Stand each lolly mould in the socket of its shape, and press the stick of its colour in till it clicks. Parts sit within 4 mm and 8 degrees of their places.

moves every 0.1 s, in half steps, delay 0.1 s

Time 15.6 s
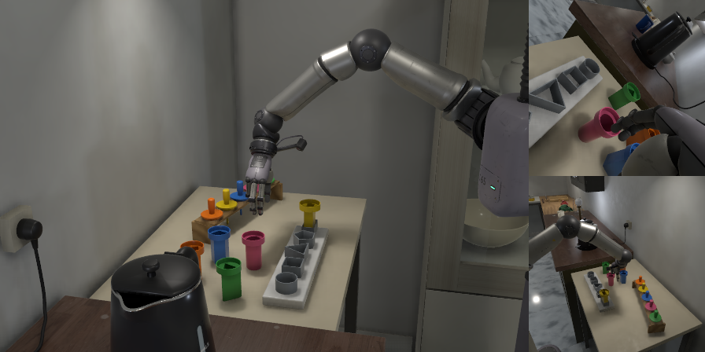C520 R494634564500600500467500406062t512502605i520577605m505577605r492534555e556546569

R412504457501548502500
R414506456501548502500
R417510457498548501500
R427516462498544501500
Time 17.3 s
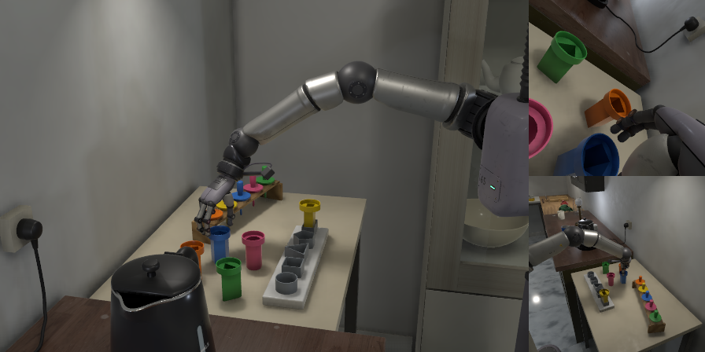C520 R471643553500600500428500430057t513504605i520573605m505574605r492534555e548562558

Rt500504500i500495500m500495500
Rt500504500i500495500m500495500
Rt500500499i500499500m500495500
Rm500499500
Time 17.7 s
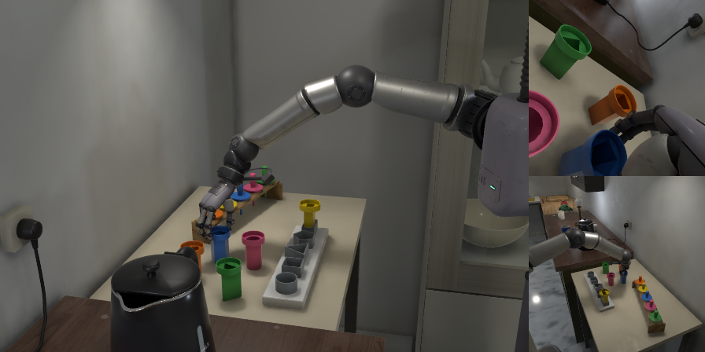C520 R471645553500600500428500430048t513507605i520568605m505568605r492534555e548564559

R504496499t500506500i499497500m500498500r500500499
R504476499500490500500t500513500i499494500m500496499r500500497e502494495
R504454499500478500500t501516499i499493499m500494498
R506428498500466500500
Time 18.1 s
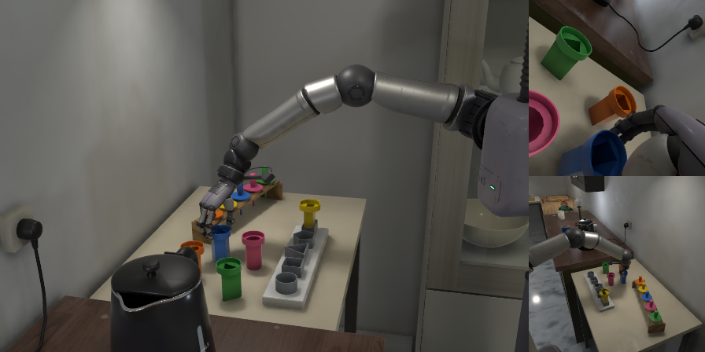C520 R471644553500600500430500429046t513509604i520568606m505567605r492534554e548563559

R513414499500458500500t501515498i499491498m500492498r500500498
R522408502500454500500i499491499r500500498
R534408504500452500500r500500498
R547416505500450500500
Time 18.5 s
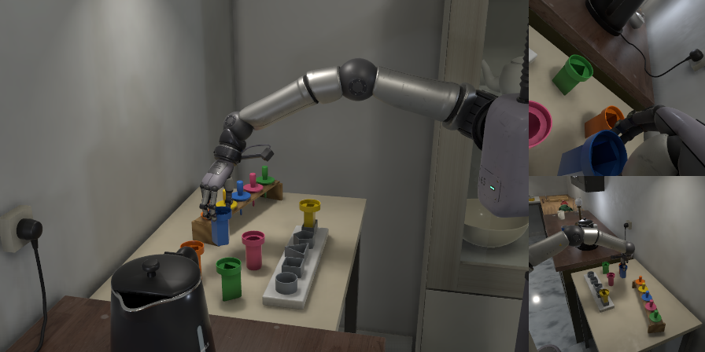C520 R472632553500600500447500415045t513509604i520567605m505566605r492534551e549560560

R561428508500450500500r500500498
R577448511500450500500
R587466513500452500500e528440506
R593486513500452500500r500501498
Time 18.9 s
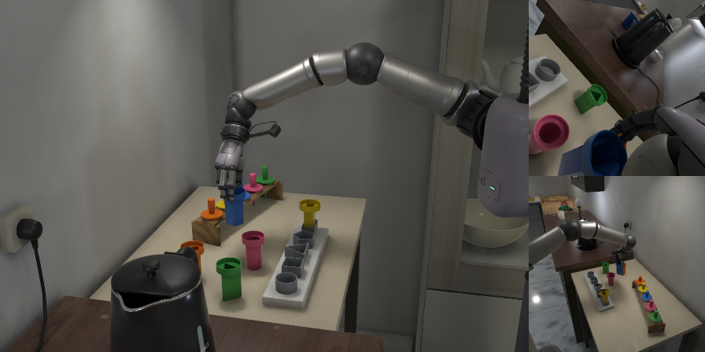C520 R482621555500600500472500404045t513509604i520567605m505566605r492534549e552552562

R596500514502452499500
R596514514502450499500
R594520515500450500500
R594526515499450498500r500501499
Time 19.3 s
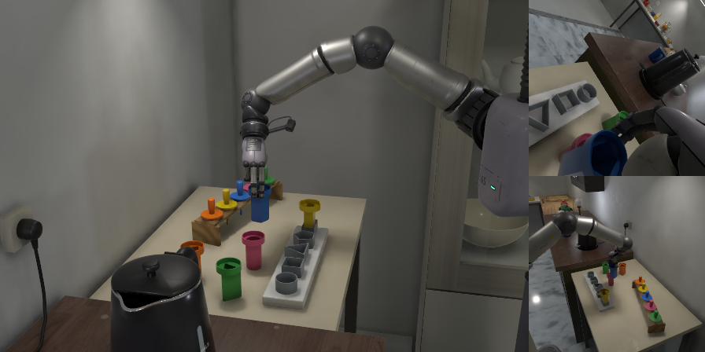C520 R496622557499600500498500400045t513509604i520567605m505566605r492535547e556544563

R594528515499452498500
R593530513501452497500e514480503
R591530512500452500500e513482499
R579532510500456500500
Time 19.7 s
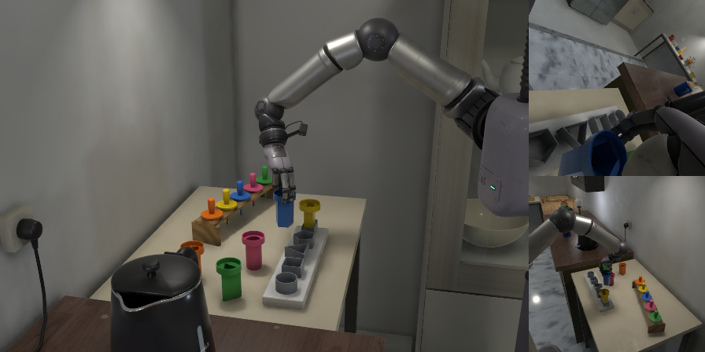C520 R511626560500600500524500403045t513509604i520567605m505566605r492536547e559540565

R564530509500462500500
R542522507
R522512502502486499500
hold
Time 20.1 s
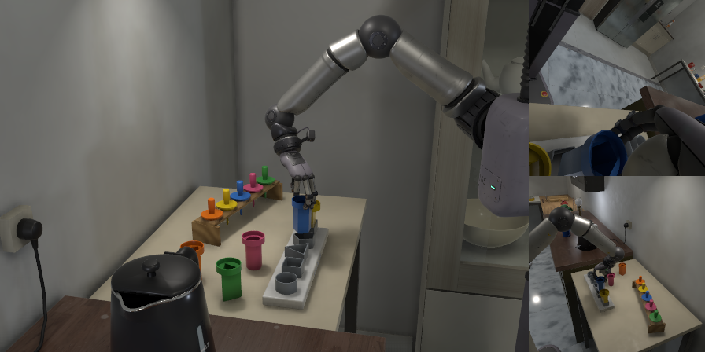C520 R520631562500600500542500409045t513509604i520567605m505566605r492536547e560539565

hold
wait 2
R502498499
hold
hold
